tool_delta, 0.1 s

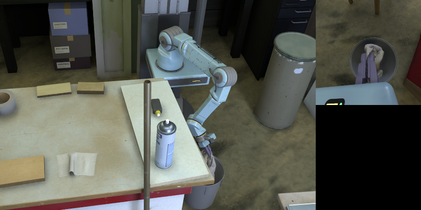R 373 1609 1384, 49 73 -48, -70 0 -71, 2. Base. Camera 2034, 4 67 74, 100 -6 0

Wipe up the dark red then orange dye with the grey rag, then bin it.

R460496536500500500498 B500500500
